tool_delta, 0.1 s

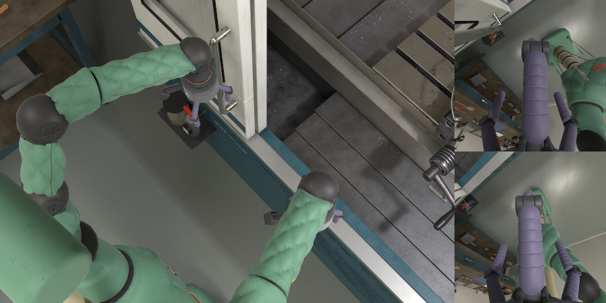R 110 1435 412, 0 100 0, 66 0 -75, 102. L -135 1449 733, 2 100 1, 65 0 -76, 102. Camera 2778, -5 92 38, 100 6 0

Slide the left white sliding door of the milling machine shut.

R500500500 L505495517499515503500
